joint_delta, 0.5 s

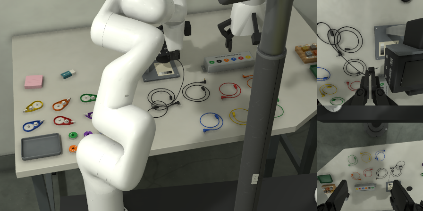R joints 53 -18 -15 116 -5 82 -140, 378 -103 322, 0 0 -100, 0 100 0, 89. L joints 43 27 -22 96 13 52 109, 612 68 141, 11 -6 -99, 99 4 11, 4. Camera -845 284 1191, 75 -8 -66, -11 -99 -1

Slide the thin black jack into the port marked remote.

L494510501483503508496496
